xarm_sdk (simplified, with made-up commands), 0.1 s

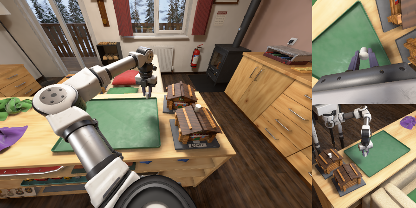R 762 43 150, 0 0 -100, -30 -95 0, 24. Base. Camera 254 -1 529, 74 -1 -67, -2 -100 0
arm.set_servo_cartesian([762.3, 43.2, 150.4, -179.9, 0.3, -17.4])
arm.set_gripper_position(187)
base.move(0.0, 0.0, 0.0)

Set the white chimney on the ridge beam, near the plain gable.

arm.set_servo_cartesian([786.4, -17.2, 168.4, -179.9, 0.3, -18.9])
arm.set_gripper_position(125)
base.move(-0.1, 0.0, 0.0)
